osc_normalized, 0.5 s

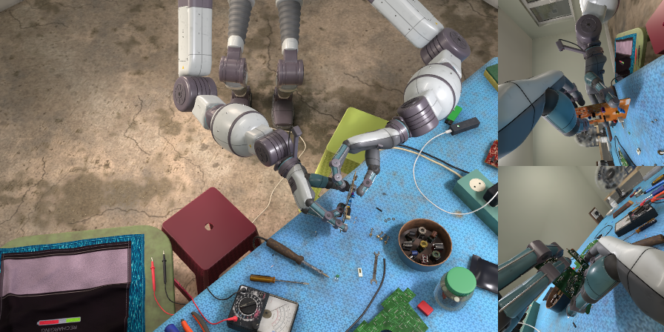R 962 246 86, 23 95 -20, 97 -23 5, 72, tips 20 -7 154, 22 120 155, 7 51 138. L 939 252 152, 91 -23 -34, 15 96 -24, 33, tips 21 -32 153, 30 -85 154, 5 -85 155. Camera 1746 44 1397, -56 -3 -83, -6 100 0

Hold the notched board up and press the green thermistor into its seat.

[0.000, 0.000, 0.000, 0.000, 0.000, 0.000, 0.05, 0.000, 0.000, 0.000, 0.000, 0.000, 0.000, 0.000, 0.000, 0.000, -0.231, 0.045, 0.053, 0.000, 0.000, 0.000, 0.44, 0.000, 0.000, 0.000, 0.000, 0.000, 0.000, 0.000, 0.000, 0.000]
